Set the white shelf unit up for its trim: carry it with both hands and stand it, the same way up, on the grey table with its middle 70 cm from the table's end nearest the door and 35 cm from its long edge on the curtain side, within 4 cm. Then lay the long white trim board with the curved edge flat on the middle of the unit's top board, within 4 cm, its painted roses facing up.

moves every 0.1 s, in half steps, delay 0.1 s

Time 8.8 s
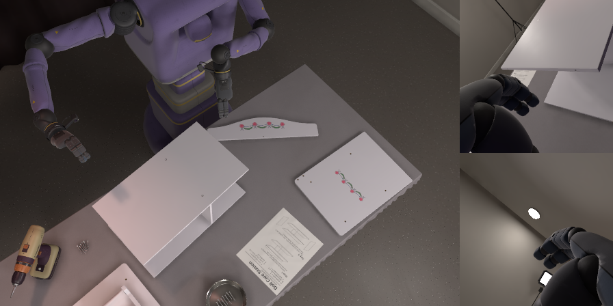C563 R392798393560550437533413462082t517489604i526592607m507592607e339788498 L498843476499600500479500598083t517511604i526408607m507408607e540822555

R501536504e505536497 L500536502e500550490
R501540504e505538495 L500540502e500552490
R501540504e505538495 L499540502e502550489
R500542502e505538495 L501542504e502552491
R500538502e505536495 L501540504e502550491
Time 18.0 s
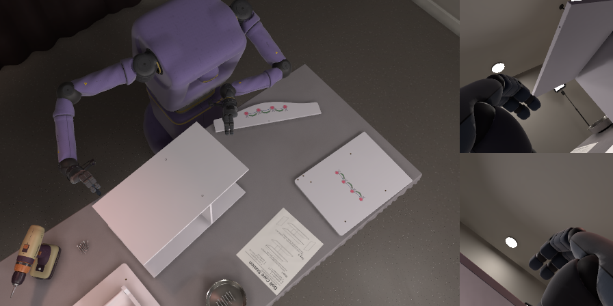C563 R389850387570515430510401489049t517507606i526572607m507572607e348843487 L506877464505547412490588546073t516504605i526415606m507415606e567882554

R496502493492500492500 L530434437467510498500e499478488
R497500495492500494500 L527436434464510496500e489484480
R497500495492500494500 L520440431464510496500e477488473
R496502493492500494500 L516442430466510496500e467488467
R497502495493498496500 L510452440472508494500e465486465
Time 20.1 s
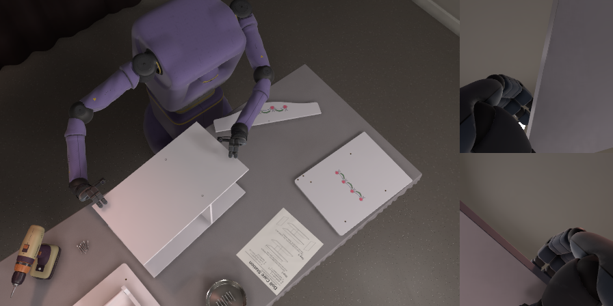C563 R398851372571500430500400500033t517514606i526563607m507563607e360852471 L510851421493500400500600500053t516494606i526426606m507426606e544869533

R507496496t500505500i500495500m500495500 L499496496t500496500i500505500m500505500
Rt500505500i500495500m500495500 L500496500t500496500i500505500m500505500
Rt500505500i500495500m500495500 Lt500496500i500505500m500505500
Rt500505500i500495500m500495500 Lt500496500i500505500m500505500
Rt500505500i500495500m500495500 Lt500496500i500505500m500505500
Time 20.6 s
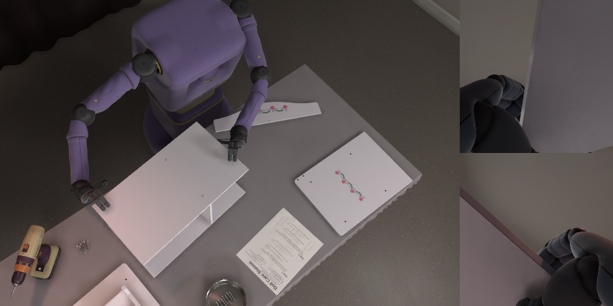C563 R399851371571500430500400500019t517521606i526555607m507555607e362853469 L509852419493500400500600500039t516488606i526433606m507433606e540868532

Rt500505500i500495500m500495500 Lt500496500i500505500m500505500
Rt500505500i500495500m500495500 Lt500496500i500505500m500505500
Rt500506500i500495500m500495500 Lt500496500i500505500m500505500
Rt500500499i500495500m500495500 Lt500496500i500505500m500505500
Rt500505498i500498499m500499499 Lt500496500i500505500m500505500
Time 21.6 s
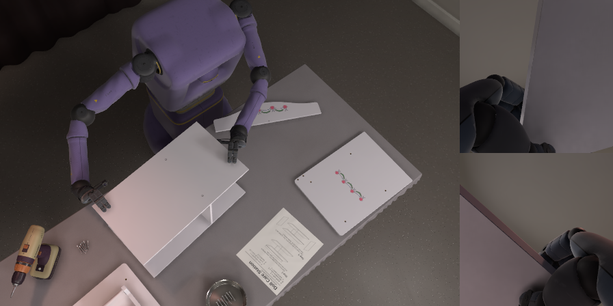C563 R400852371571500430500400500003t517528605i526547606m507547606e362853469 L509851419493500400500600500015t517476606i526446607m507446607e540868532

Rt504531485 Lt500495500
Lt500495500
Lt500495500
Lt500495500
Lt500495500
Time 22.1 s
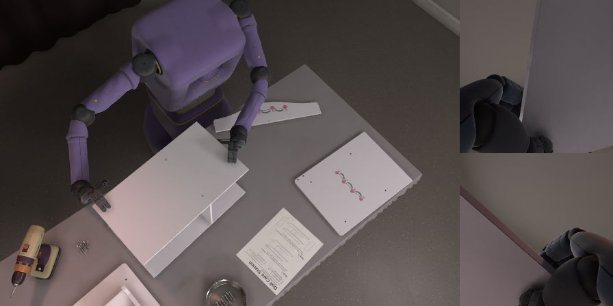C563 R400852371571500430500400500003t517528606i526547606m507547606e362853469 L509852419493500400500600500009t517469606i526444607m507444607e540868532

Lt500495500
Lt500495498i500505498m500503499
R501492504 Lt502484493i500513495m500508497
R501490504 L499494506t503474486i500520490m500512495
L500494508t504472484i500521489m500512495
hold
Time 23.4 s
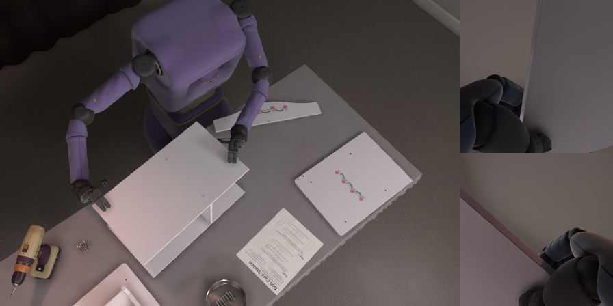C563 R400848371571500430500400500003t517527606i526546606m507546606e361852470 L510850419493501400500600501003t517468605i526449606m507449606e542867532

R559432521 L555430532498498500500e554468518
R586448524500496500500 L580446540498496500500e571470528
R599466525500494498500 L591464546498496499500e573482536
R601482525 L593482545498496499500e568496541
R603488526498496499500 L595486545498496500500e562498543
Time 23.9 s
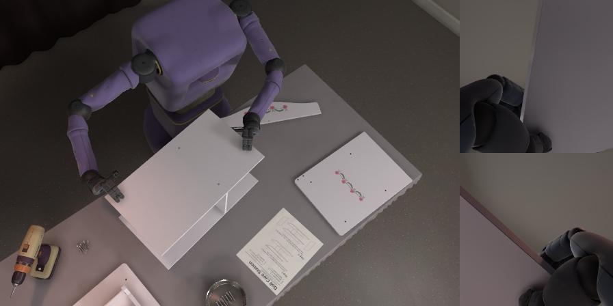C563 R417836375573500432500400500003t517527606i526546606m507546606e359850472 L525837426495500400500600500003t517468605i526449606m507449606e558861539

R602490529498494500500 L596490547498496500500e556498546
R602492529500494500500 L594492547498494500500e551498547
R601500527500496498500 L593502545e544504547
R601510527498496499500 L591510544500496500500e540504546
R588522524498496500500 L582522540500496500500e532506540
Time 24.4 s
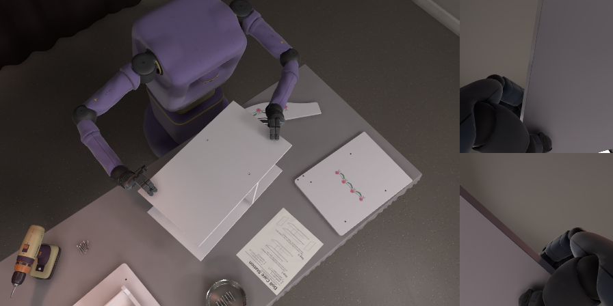C563 R444836381576500435500400500003t517527606i526546606m507546606e365852466 L550837437499500400500600500003t517467605i526449606m507449606e574862552

R564536519 L559536531498496500500e517516527
R538544513500498500500 L534544521e505520511
R518542508 L517542512e497518503
R506528507 L506528509e493514498
R501516506 L502516508e492510494
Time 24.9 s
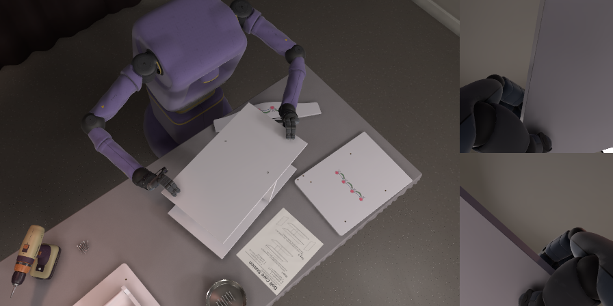C563 R460848384577500437501400500003t517527606i526546606m507546606e372856461 L565848443501500400499600500003t517468605i526449606m507449606e579865560

R499508504 L499508506
Lt503469484
hold
hold
R499496504t502519494i500490495m500495498 L503504505t502482492i500510495m500505498
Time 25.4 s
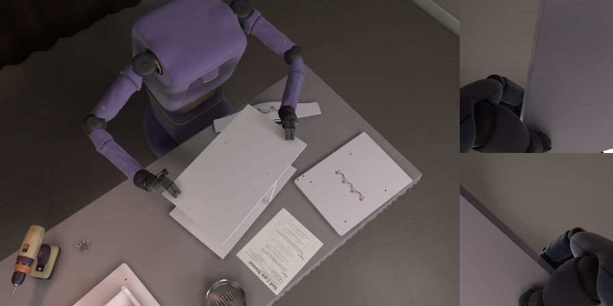C563 R460851385577500437500400500003t517527606i526546606m507546606e373857460 L564851444501499400500600499003t517467605i526448606m507448606e579867560

R496496507t500502500i500499500m500499500 L504504509t500499500i500501500m500501500
R487494515t500498500i500502500m500502500 L506502517t500502500i500499500m500499500
R479494524t500497500i500504500m500504500 L509502527502498500500t500504500i500497500m500497500
R466496539501500504500t500494499i500511500m500511500 L507504539504498501500t499511500i500491500m500491500
R456494548504498507500t500483498i500522500m500518500 L506506550508498500500t499526499i500478500m500482500
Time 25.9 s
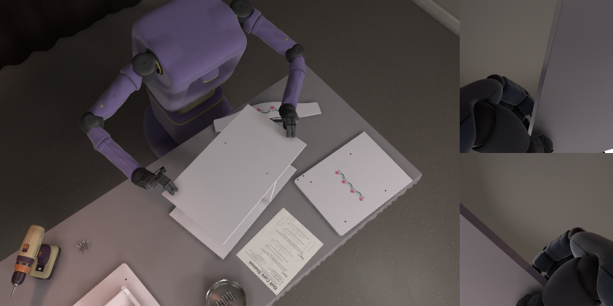C563 R457851388577500437500400500011t517522607i526548606m507548606e370856462 L566851447502499400500600499009t517470606i526445606m507445606e580867562

R455488560507496519500t500469497i500526502m500530501 L507508562513496503500t500533500i500470500m500469500
R463484569511494528500t500470498i500535501m500530502 L506510568520494505500t500532498i500470500m500473500e533496568
R484480561512492534500t500481499i500527500m500524500 L502510561524492505500t500521498m500481499e529488559
R505476546513490536500m500516499 L499510546526490504500m500490499e521482542
R521478534515492536500 L494512528526490506500
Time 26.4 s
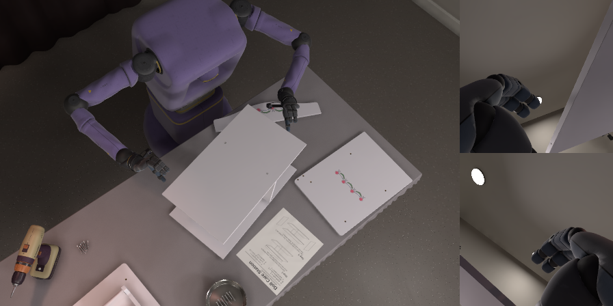C563 R448848403578522441522403493082t517489604i526587608m507587608e355847476 L567854463508516402496599515083t517509605i526410607m507410607e588867578

R527476535517494535500 L493510520526490506500
R531480542517494535500 L492510516528490504500
R535480549518496533500 L493510514528490504500
R537482559520498532500 L495512514526490506500
R541484566521500534500 L495512514526490506500
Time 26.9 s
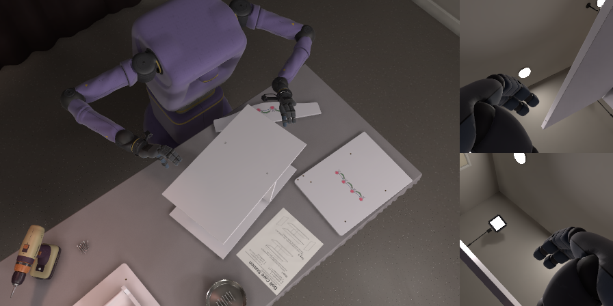C563 R456844414569554451552417480082t517489604i526592607m507592607e352844480 L566859467515540410489592538083t517511604i526408607m507408607e591860583

R542486572522502532500 L498512517528490506500
R544488580524502531500 L501514520528492506500e502458501
R545490586524504531500 L506516523528492506500
R546492588524506531500 L509518527528494506500
R547496592526508529500 L514520532528496506500
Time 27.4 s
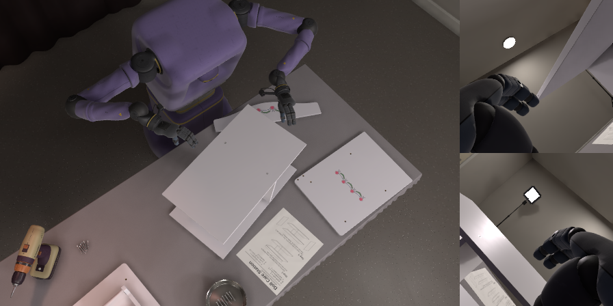C563 R467842434548580464572441464082t517489604i526592607m507592607e358845473 L566865472519562424480578559083t517511604i526408607m507408607e592850584

R548502595526510529500 L519522537528496506500
R550516597525514527500 L525524543529498507500
R551530593522518523500 L532526548529498507500e506470540
R552544586521524520500e628478444 L538528555529500507500e505470546
R550554580520528516500e630476458 L541530558528502506500e504476550
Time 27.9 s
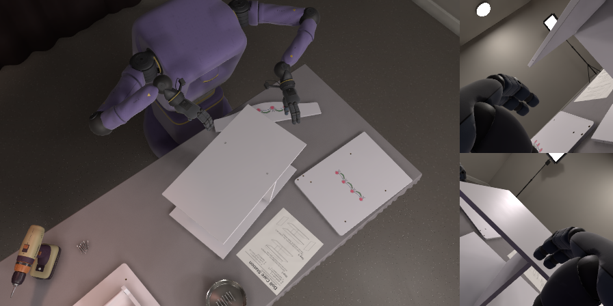C563 R479847459523595479577469444082t517489604i526592607m507592607e384844454 L573873483517581443474559577083t517511604i526408607m507408607e594842592

R551564574517530512500 L543534558529502507500e501480547
R550572570515530511500e629490481 L544536555529504507500
R547580565514530509500e618478496 L544538555527504508500
R545584559514532507500e609468507 L544542553527504508500
R544584553512534505500e609468517 L543542551528504506500
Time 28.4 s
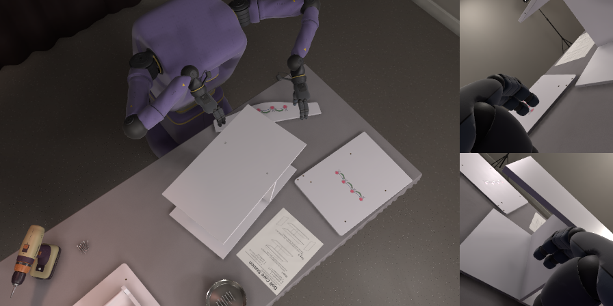C563 R492867478509599489561486422082t517489604i526592607m507592607e418838447 L584884498509593466474536590083t517511604i526408607m507408607e594837606

R541588550512534505500e607474524 L543542549528504506500
R540592548512534505500e607476534 L543544549529504507500
R538590544509534504500e602484539 L540544546529504507500e502510508
R531576536507530502500e586488539 L534538539524504506500
R523562525506524501500e563502532 L526532533519504504500
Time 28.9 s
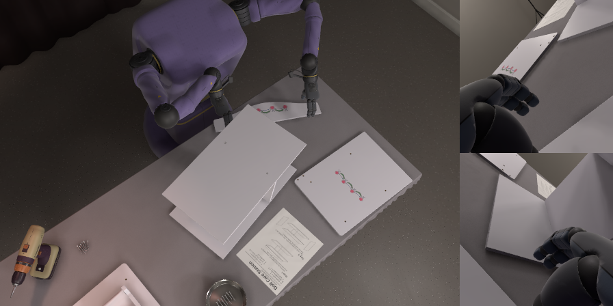C563 R503891491501600496534496406082t517489604i526592607m507592607e447831455 L596896512502600490475510596083t517511604i526408607m507408607e593836611

R516544517504518501500 L518522522513502503500
R510530514504512501500 L512514516509502502500
R504514507 L506506509
R500504502 L500498502502500500500
R498498500 L496496501
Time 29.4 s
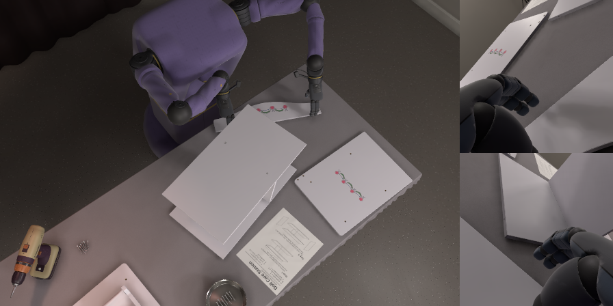C563 R507901494500600499523500403082t517489604i526592607m507592607e459834460 L600902517499600499477501597083t517511604i526408607m507408607e593837612

hold
hold
hold
R498498499 L495496497
R495500497 L495498495
hold
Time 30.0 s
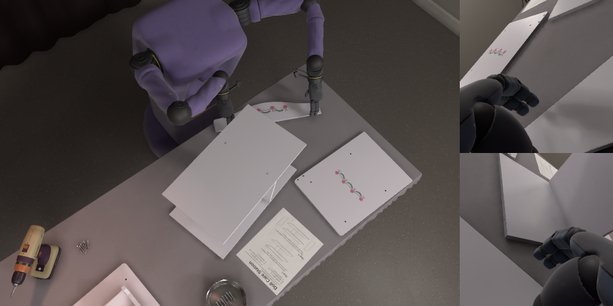C563 R507901494500600500523500403082t517489604i526592607m507592607e458834460 L600901516500600500477500597083t517511604i526408607m507408607e593837612

hold
hold
R498518500t500508502i500495500m500495500 L498514499t500496501i500505500m500505500
R498538499500502500500 L497532497
R498536499 L495532497t500492501i500505500m500505500
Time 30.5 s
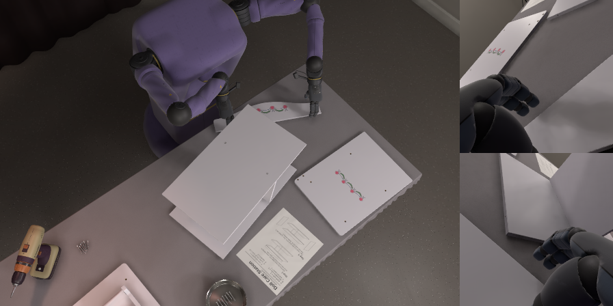C563 R506904494500600500523500403082t517492605i526590607m507590607e458835460 L600904516499600500477500597083t517509605i526410607m507410607e594838611

R498522500i500496500m500496500 L496518501t500493501i500505500m500505500
R496510501t500498500i500496500m500496500 L497508503t500494500i500505500m500505500e502514491
Rt500497500i500496500m500496500 L497508503t500495500i500506500m500506500e502518493
Rt500498500i500495500m500495500 Lt500494500i500506500m500506500
Ri500495500m500495500 Lt500493500i500506500m500506500
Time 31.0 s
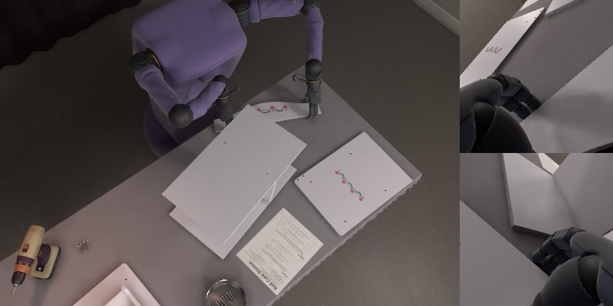C563 R506908493500600499522499402077t517493605i526586606m507586606e460839460 L600907515500600499477501597072t517503605i526415606m507415606e594841610

Ri500494500m500494500 Lt500493500i500506500m500506500
Ri500494500m500494500 Lt500493501i500506501m500506501
Ri500494500m500494500 L499510504t500493501i500506501m500501501
Ri500494500m500494500 Lt500497501i500506501
Ri500494501m500494501 Lt500499500
Ri500494501m500494501
Ri500494501m500494501
L498508507t500499500i500501500
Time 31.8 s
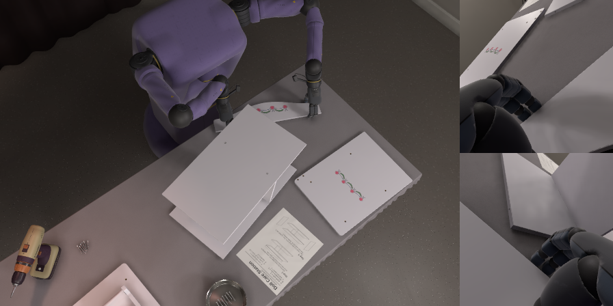C563 R506908493500600498522498402071t517492605i526579606m507579606e460839460 L600907515500600498477502597065t517501605i526420607m507420607e594841610

Ri500495500m500495500 L498506507t500492501i500505500m500502500
Ri500495500m500495500 Lt501485501i500510500m500505500
Ri500495500m500495500 L497504505t501480500i500514499m500508500
R497502505t500506501i500497500m500498500 L497502505
R497498503t500513502i500492500m500496500 L497500503i500514499m500508500
R496490499502498500500t500520502i500488499m500493500 L497492503
R494478493502498500500t500518502i500487499m500493500 L492478502502498500500
R491452490502496500500t500518501i500486498m500492499e473462492 L488452503500496500500
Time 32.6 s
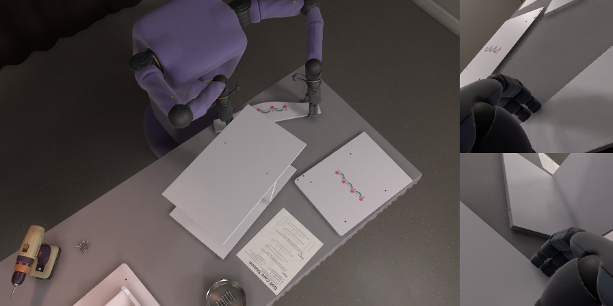C563 R506907493500600499523499403063t517497606i526576606m507576606e459838460 L600906515500600500477500597062t517498606i526421607m507421607e594841610

R487428487500494500500e462452489 L484426504500494500500
R487408489500492500500e454444489 L482406511500492500500
R485398489500492500500i500487499m500493500e453444495 L481396513500492500500
R485392496500492500500e452422507 L480390519500492500500
R484392500500492500500e450416514 L479390524502492500500e498480507
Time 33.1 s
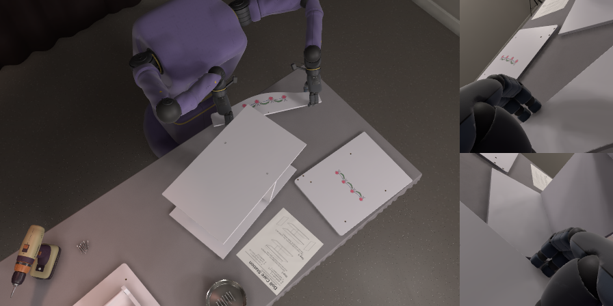C563 R504886490500600499528499404063t517497606i526576606m507576606e450825458 L596885517500600499471501596061t517498606i526421607m507421607e593835615

R486392503500492500500e452432514 L479390526502492500500e489468515
R486394501500494500500e455450511 L479394526500492500500e486462512
R485392497500492500500e453460509 L480390519500492500500e487460507
R485392489500492500500e450468506 L479390513500492500500e489458497
R485398471500490500500e447480501 L475396500500490500500
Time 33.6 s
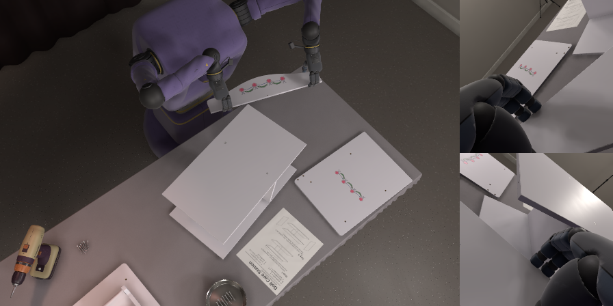C563 R500857490500600499535499406063t518497606i526576607m507576607e437808461 L590856524500600500465500594061t517498606i526421607m507421607e590826620

R486406450500490500500e443492493 L475406483500488500500
R488430425500488500500e442512483 L476430459502488500500
R489456404500488500500e443526477 L477452438502488500500
R488476392500490500500 L474472426500488500500
R484484391500490500500 L471482425500490500500
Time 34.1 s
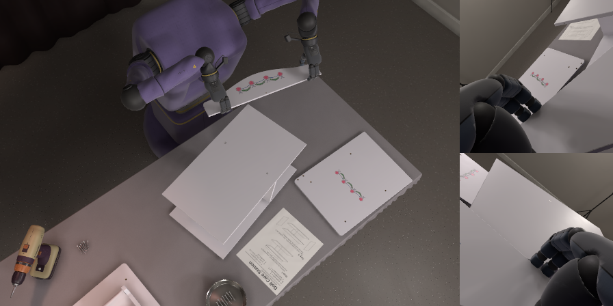C563 R498839471500600500544500410063t518497606i526576607m507576607e421807459 L584838514500600500456500590061t517498606i526421607m507421607e586813610

R482490393500490500500 L469490425500490500500
R482492391498490500500 L469492423500488500500
R482494391498490500500t498518501 L467494424500488498500
R479496390498490500500 L467496424500488498500e466482418
R479498390500490498500 L465496422498488499500e459484417
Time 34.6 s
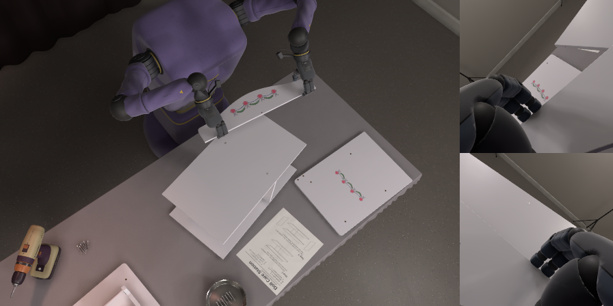C563 R494837442500600500553500415063t518497606i526576607m507576607e410816454 L576836493500600501447499585061t517498606i526421607m507421607e580806589

R480500392498490499500 L465496422498488500500e457492418
R480500392498490500500 L465498422500488500500e452498413
R480500392498490500500 L465500424500490498500e448502412
R480502392498490500500 L465502422500490498500e442510413
R480506392498490500500 L465506422500488500500
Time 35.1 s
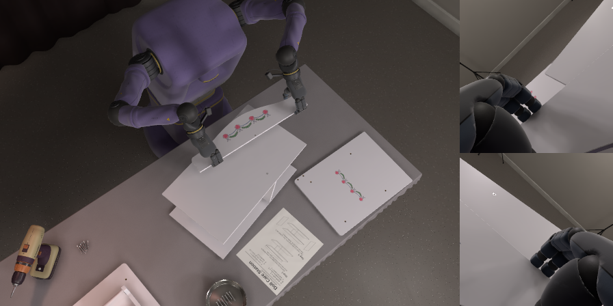C563 R489837413500600500561500421063t518497606i526576607m507576607e407822452 L566836471500600500440500580061t517498606i526421607m507421607e568803567

R480510392498492500500t497518501 L465510422500488500500t499482499
R481516396498492500500 L466514426498488499500
R484522409498492500500 L470520435498490499500
R488526427498492500500 L477526448500492498500e441554436
R492530450 L486530466500494498500e463554447
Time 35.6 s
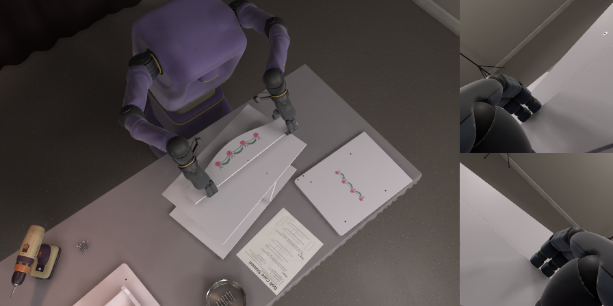C563 R485841386500600500567500426063t518497606i526576607m507576607e417825450 L556840451499600500433500574062t517498606i526421607m507421607e550810545

R495532470498498500500 L493532481500496500500e482544467
R496526484 L499526494e494532483
R497516497 L502516501e500522490
R499508502 L505508505e501516494
L506504507500498500500
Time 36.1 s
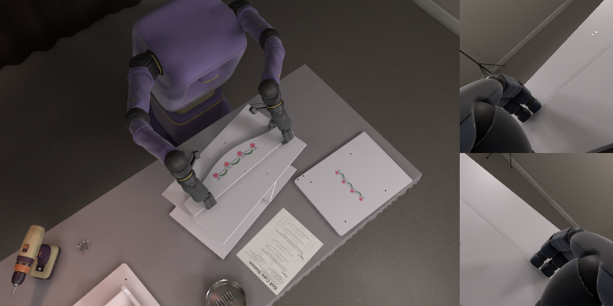C563 R484847380500600500569500427063t518497606i526576607m507576607e421828449 L553846446500600500431500573061t517498605i526421606m507421606e546818538

R500502502t496518501
hold
Rt497513501i500490499m500495500 Lt500486500i500510500m500505500
R500500502t499504501i500497500m500498500 L506502507t500495500i500503500m500502500
R500496502t500499500i500501500m500501500 L506498507t500501500i500499500m500499500
R499492504t500497500i500504500m500504500 L506494507t500503500i500497500m500496500e496516493
R499486506t500496499i500506500m500506500 L504488507t500504500i500495500m500495500
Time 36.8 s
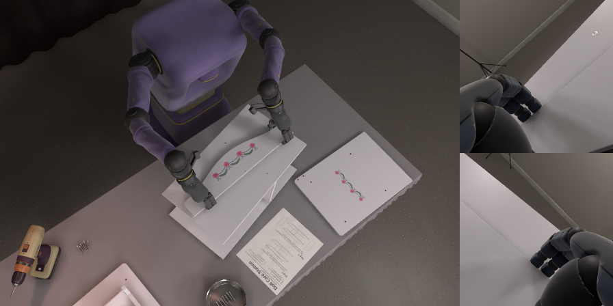C563 R484847380500600500569500427065t518495606i526576607m507576607e422828449 L553846446500600500431500572064t517500605i526421606m507421606e546818538

R497468511t500494499i500517500m500515500 L499470513t500512498i500488500m500487500
R492452516i500513500 L495450520t500510499m500490500
R478434530 L486432536
R465424543 L478426555
R452426555t499500500 L472428571
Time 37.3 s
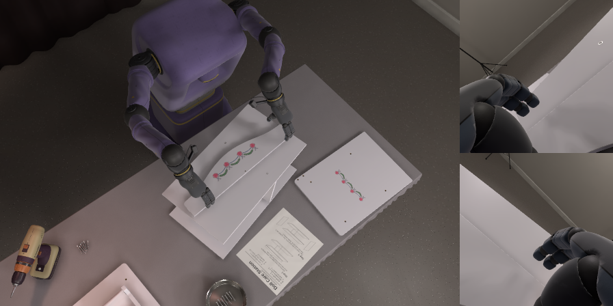C563 R482838382500600500569500427082t518489604i526591607m507591607e421824451 L552837449500600500431500572083t517512604i526409607m507409607e546815539

R447438562e438482509 L469438575e532456548
R452454555e447486509 L471454569
R461468544 L477468557t500499500
R480482528 L488484534
hold
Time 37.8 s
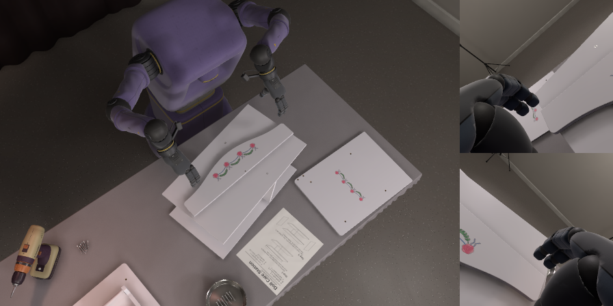C563 R469824395500600499568499427082t516489604i526592607m507592607e405820453 L545823466500600500431500572083t517511604i526408607m507408607e554804552

hold
hold
hold
hold
L501498506
R501496506
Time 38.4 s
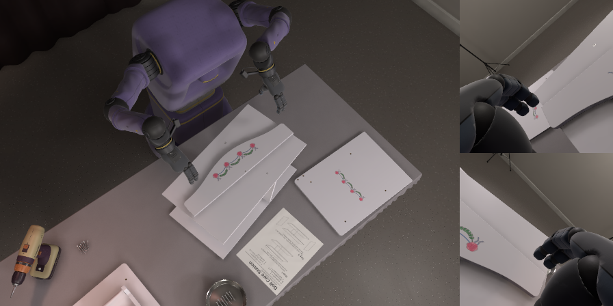C563 R468823396500600500568500427082t516489604i526592607m507592607e404820453 L544822467500600500431500572083t517511604i526408607m507408607e554804552

R502496508 L503498505
R501496506
hold
hold
hold
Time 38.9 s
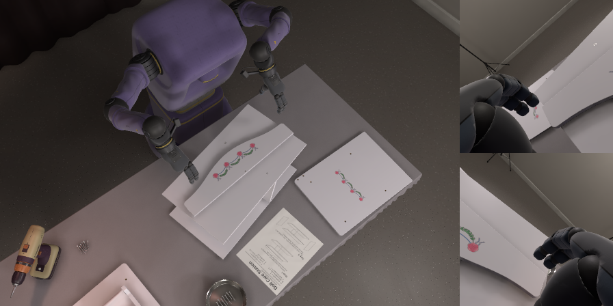C563 R469823397500600500568500427082t516489604i526592607m507592607e404820453 L545822468500600500431500572083t517511604i526408607m507408607e555804553

hold
hold
hold
hold
hold
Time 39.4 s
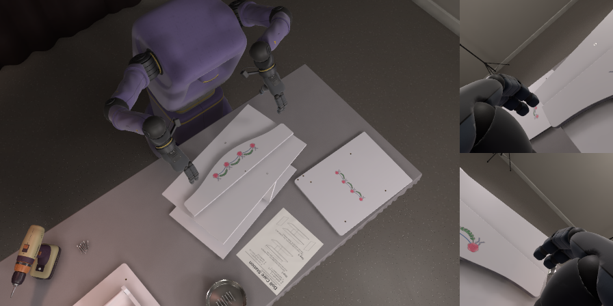C563 R469823397500600500569500427082t516489604i526592607m507592607e404820453 L545822468500600500431500572083t517511604i526408607m507408607e555804553

done
